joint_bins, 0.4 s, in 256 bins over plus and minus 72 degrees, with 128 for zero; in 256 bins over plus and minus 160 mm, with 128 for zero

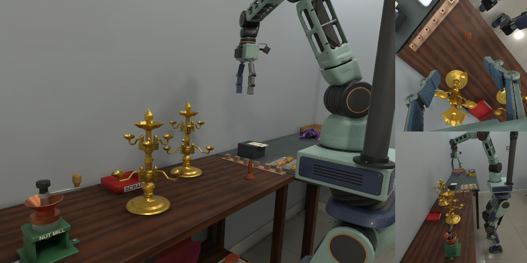R joints -45 25 -76 96 25 79 84, 460 -97 381, 0 1 -100, -88 48 0, 90. Torso joints 399. Base. Camera -218 913 413, 67 -72 -18, -73 -69 3

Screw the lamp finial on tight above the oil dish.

done
